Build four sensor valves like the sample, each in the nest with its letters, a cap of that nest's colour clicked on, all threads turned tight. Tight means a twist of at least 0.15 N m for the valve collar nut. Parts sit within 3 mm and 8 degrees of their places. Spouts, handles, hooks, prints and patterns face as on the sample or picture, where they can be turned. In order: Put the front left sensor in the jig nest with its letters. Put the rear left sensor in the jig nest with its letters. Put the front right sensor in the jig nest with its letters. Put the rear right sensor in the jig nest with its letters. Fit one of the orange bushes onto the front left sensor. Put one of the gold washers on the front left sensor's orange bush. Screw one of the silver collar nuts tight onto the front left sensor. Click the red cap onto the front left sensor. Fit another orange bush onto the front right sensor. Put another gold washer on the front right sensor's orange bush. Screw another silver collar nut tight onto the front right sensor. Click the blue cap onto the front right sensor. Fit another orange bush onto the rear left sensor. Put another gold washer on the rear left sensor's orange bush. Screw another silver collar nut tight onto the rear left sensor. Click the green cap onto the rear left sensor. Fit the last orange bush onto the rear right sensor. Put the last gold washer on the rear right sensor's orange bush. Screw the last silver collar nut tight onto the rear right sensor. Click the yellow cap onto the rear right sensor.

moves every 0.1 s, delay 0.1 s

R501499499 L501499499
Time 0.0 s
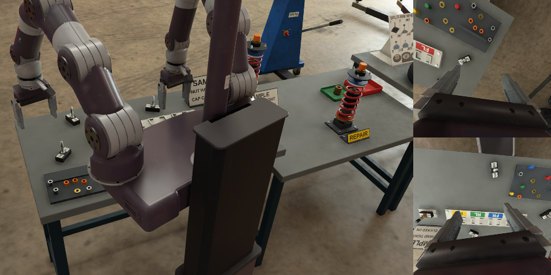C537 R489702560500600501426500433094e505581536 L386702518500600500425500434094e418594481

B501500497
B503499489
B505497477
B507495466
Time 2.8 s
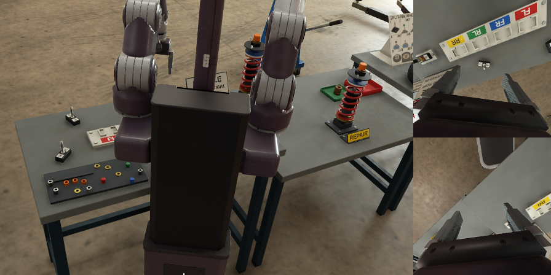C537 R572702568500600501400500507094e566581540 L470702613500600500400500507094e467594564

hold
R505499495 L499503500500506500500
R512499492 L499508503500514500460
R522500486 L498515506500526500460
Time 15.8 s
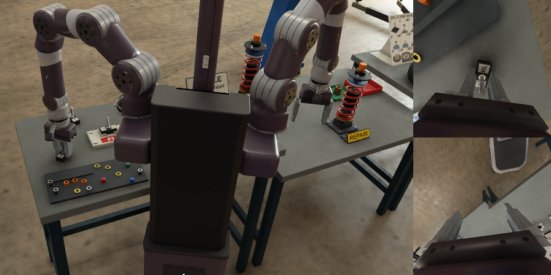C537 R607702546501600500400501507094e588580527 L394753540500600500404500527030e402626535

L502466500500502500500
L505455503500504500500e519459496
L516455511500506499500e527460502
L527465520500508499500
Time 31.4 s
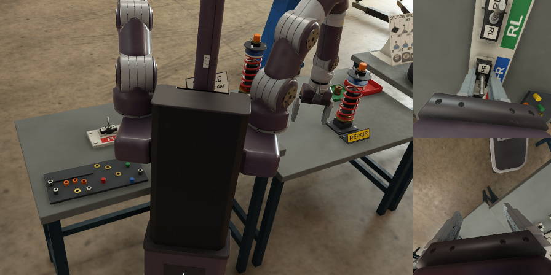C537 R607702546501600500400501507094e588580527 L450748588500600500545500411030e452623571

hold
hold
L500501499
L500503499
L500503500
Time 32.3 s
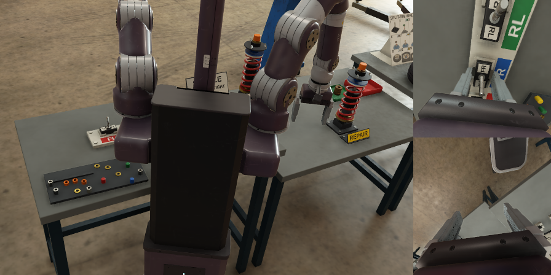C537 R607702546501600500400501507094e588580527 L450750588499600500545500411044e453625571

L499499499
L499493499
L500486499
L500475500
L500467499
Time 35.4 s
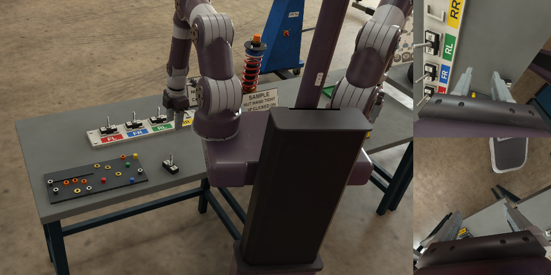C537 R652702551501600501401501489094e637579529 L490730565499600500560500420044e498607542

L503498499501500500500
hold
hold
hold
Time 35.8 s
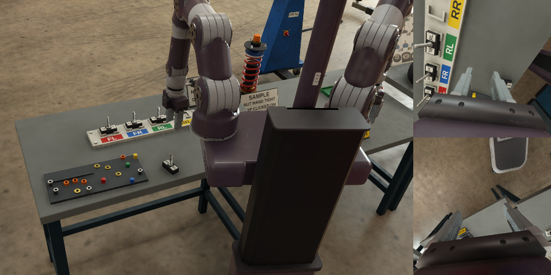C537 R652702551500600501401501489094e637580529 L490730565499600501560501420044e498607542

hold
L499500496500506500500
L500500491500514500505
L501502483500525500500
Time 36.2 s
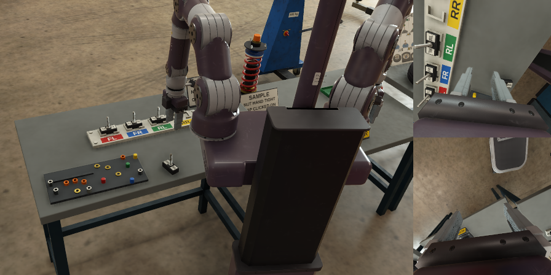C537 R652702551501600500401501489094e637580529 L490730565500600501557501418044e498607542

L501503476500535500500
L500504471500540500500
L500505466500542499500
Re500500501 L500505464500542499500e494502485
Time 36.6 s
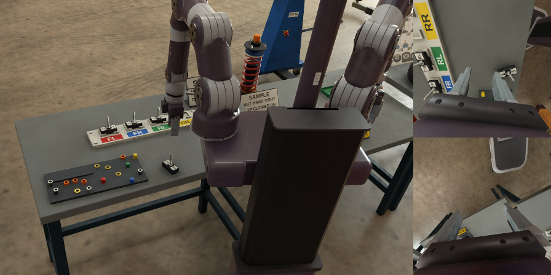C537 R652702551501600500401501489094e637580529 L490731556500600501514501401049e496606539

Re500500502 L501506464500542500500e498504478
L501505467500542500500e496504483
L501504470500540500500
L501504476500532499500e492503493
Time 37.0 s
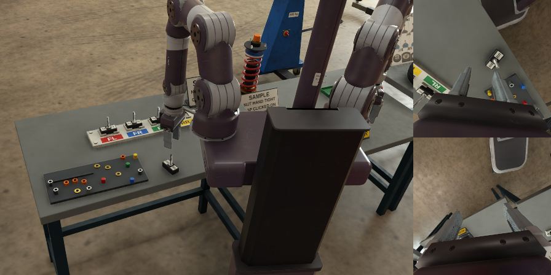C537 R652702551501600500401501489094e637579530 L490734543500600501460501408049e494607532

L500504482499522500500e495503494
L499504489499511500500
L500505494
L501503497500500500500
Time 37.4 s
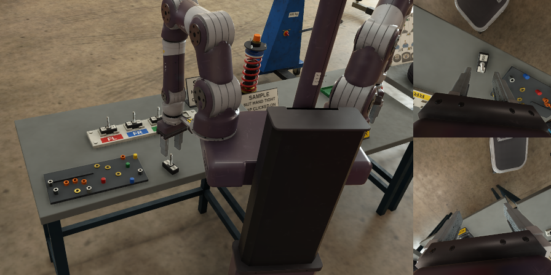C537 R652702551501600500401501489094e637579530 L489736533500600500425500434049e491609530

hold
hold
hold
hold
L500505499
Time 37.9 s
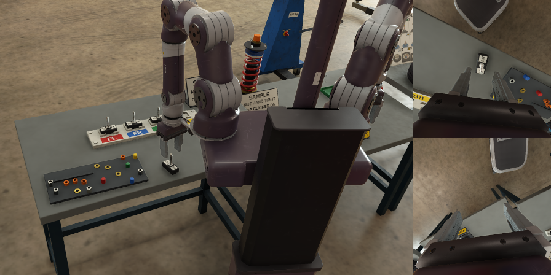C537 R652702551501600501401501489094e637579530 L490737532500600500425500434049e490610530

L500511499500500501500
L500519499
L500526500
L500527500
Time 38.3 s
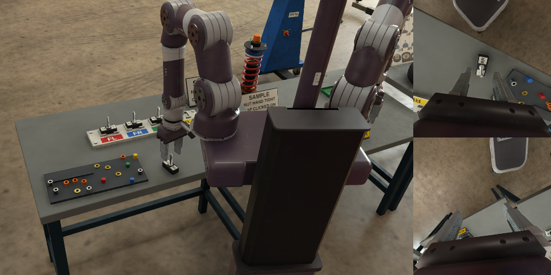C537 R652702551501600501401501489094e637579530 L490740532499600500425500434049e490615532

L500523499
L500516499
L500509499
L500504499
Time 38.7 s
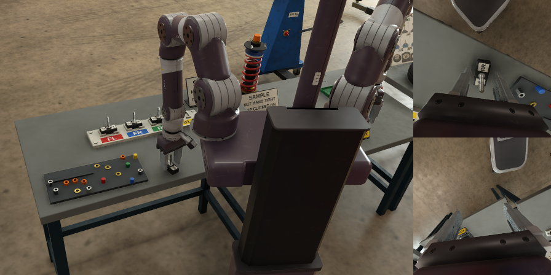C537 R652702551501600501401501489094e637579530 L490752533500600500425500434049e488625535

L500501499501500500473
hold
L499499499500500500500
hold
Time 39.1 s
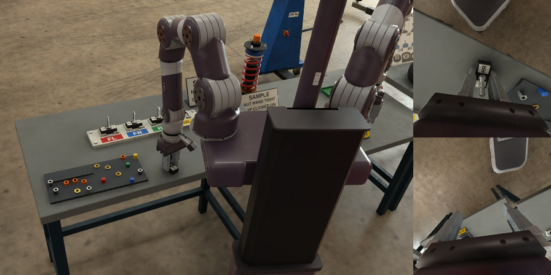C537 R652702551501600501401501489094e637579530 L490753532500600501425500434030e488626535

L500498500
L500491501
L500483505500499500500
L501481519500494500500
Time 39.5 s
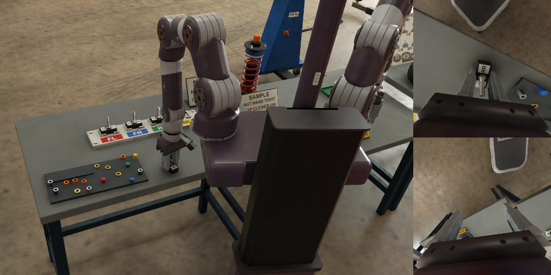C537 R652702551501600500401501489094e637579530 L489752533499600500425500434030e488625535

Re500500499 L502483535500487500500e514485514
L503489547500479499500e515492521
L502495554500472500500e514500522
L502498557500469500500e514504520
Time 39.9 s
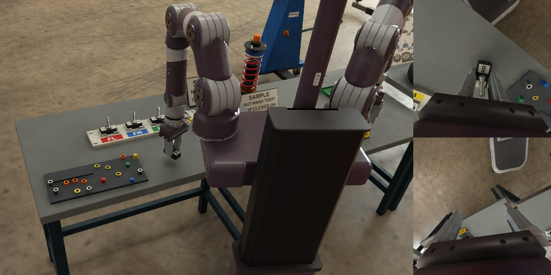C537 R652702551501600501401501489094e637579530 L491745544499600500435500424030e493618540

L501497558501468501500e514508517
L503497556501468500500
L503497555501468500500
L502497556501468500500
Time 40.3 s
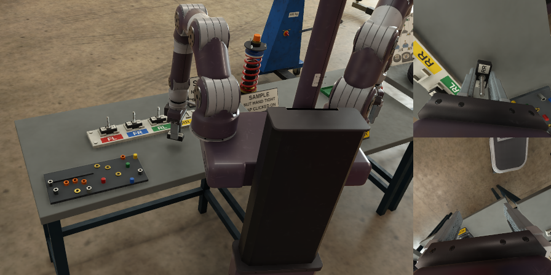C537 R652702551501600500401501489094e637580529 L493745571500600499481499402030e499622548

L502498557501469500500
L502498556501471500500
L502498553501474500500
L501500544502482500500
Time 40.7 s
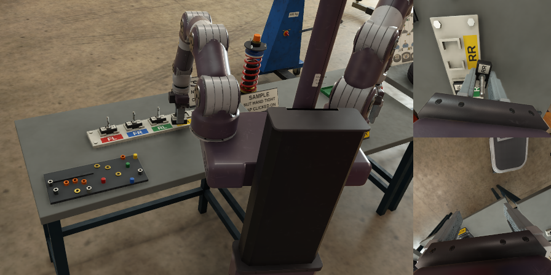C537 R652702551501600501401501489094e637580529 L495744596500600499527499404030e503630555

L501502534502490500500
L500505519501496500500
L499507507
L499505501
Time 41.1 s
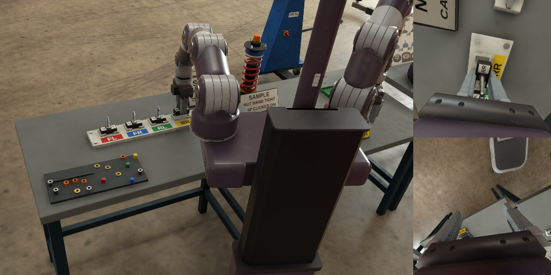C537 R652702551501600501401501489094e637580529 L496745611500600500545500411030e505641559

hold
hold
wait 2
L500500499
L500501499
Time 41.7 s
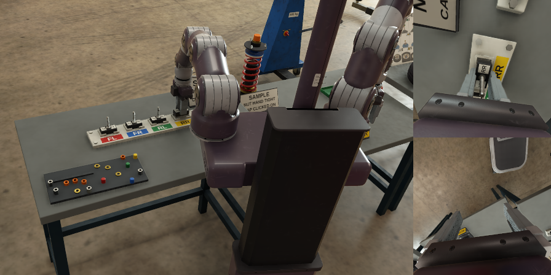C537 R652702551501600500401501489094e637580529 L496746612500600500545500411030e505643559

L500502499500500501500
L500503499
L500503499
L499503499
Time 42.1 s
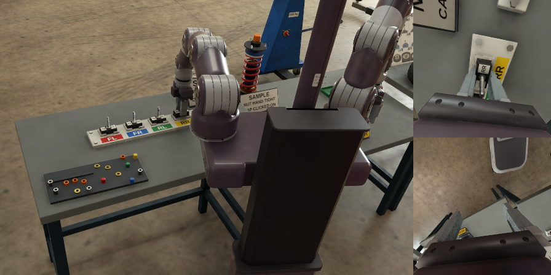C537 R652702551501600500401501489094e637580529 L496748612499600500545500411030e505644560

L499502499
hold
hold
hold
L500501499
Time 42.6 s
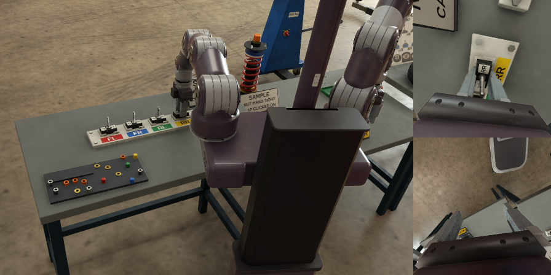C537 R652702551501600500401501489094e637580529 L496749612499600500545500411030e505646560

L500503499
L500503499
L500501499500500500514
hold
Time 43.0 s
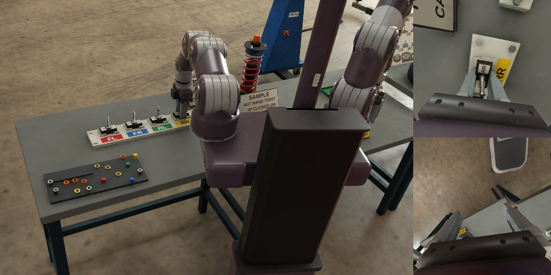C537 R652702551501600501401501489094e637580529 L496750612499600500545500411030e505647560

hold
hold
hold
hold
L499498499
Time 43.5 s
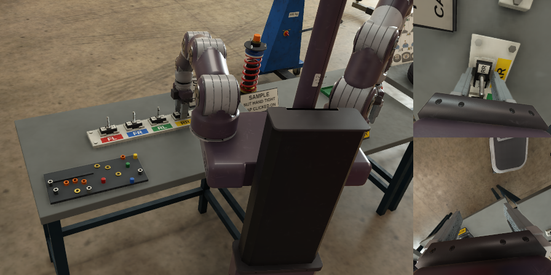C537 R652702551501600500401501489094e637580529 L496750612499600500545500411044e505647560

L499490499
L500481498
L499467498
L497458495500500500483
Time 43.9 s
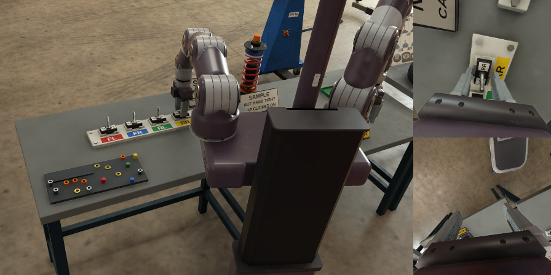C537 R652702551501600500401501489094e637580529 L496746612499600500545500411044e505643560

L491465484500501499500
L483479472500503499500
L475494462500505500500
L471504456499508500500
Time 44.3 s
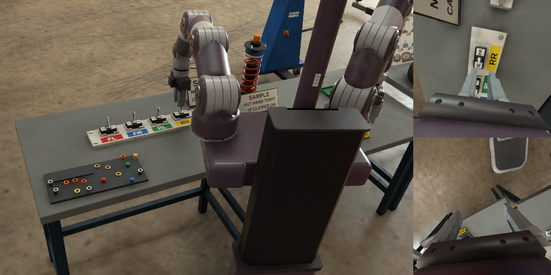C537 R652702551500600500401501489094e637580529 L494734607500600501543501410027e502627556

L470509453499510500500
L470510453499510500500
L470510453500511500500
L470510453500511500500
